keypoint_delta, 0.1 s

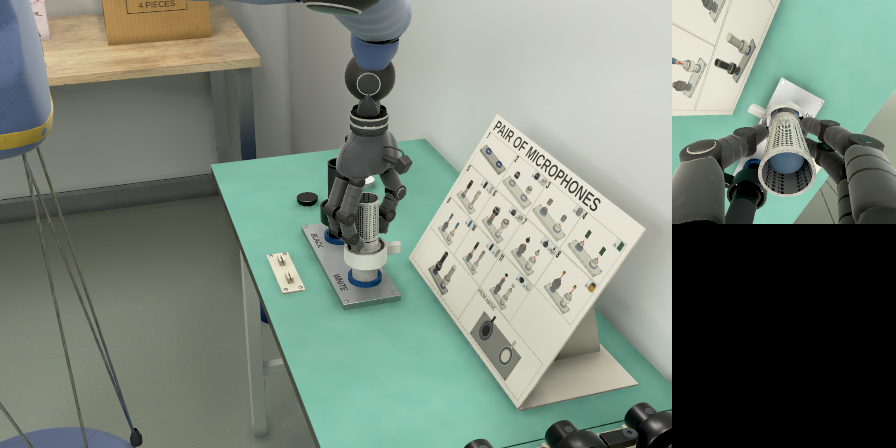R 49 666 1199, 0 100 0, -76 0 -65, 43, tips 0 -34 177, 15 32 179, -15 32 178. Base. Camera 1576, 0 48 88, 100 0 0

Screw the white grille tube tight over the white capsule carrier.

R499499500481501520519501480t500500500i500500500m500500500 B500500500
